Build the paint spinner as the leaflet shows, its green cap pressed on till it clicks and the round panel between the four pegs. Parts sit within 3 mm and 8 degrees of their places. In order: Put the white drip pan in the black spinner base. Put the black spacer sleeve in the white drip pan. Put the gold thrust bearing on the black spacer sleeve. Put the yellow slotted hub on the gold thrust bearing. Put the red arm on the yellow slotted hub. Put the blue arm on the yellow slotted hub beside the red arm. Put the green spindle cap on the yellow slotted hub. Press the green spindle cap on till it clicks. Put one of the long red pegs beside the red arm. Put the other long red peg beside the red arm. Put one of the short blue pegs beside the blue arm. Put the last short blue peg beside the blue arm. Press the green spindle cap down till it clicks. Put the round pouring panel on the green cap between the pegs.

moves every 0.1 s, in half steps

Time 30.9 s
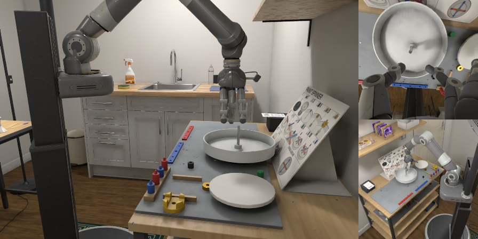C515 R547562490501600496487496401050t500455676i530625657m500528678r470625657e472432526

R462514481498500499500t500512500
R462518481t500501500m500499500
R461518483499500497500t500503499i500498502m500494499r500498502
R461518483t500505500i500500501m500500501r500500501
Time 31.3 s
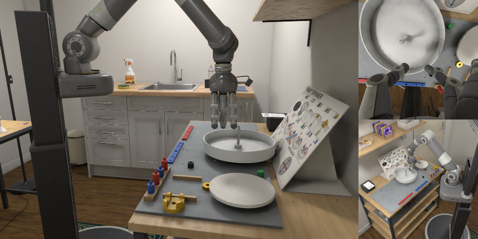C515 R538566485502600495487495401038t500464676i530624657m500526678r470624657e470429524

R461516483t500505500m500501500e498500474
R461518483t500505500
R462518481499500497500t500502499m500497499
R464518482t500502500i500501499m500501500r500501499
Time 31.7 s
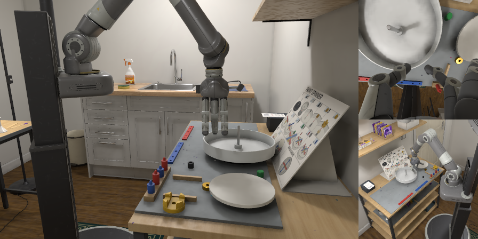C515 R530570481503600495487495401032t500470676i530623658m500526678r470623658e468428520

R461516483
R461518483
R462518481r500502498
R463518484499500497500i500502498
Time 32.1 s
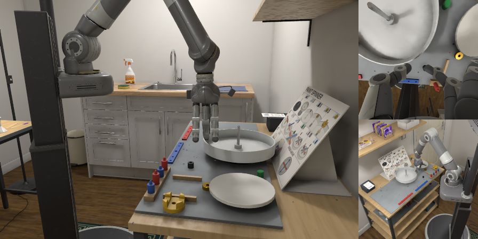C515 R522573477504600495487495401032t500471676i530623658m500526678r470623658e466427516

R461518483
R461518483
R464520482
R466522483499500497500
